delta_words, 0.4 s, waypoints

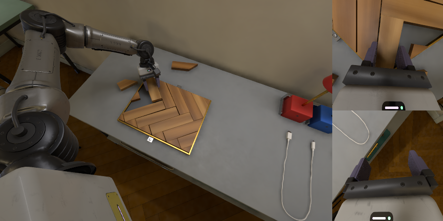R 427 486 -238, 44 88 21, 42 0 -91, 94. L -69 596 436, 16 86 -48, -94 0 -33, 48. Base. Head 56 63. Camera 652, 0 89 45, 100 0 0

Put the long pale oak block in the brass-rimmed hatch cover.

L right 3 down 7 near 3 tipaway 0 close 10 B500500500
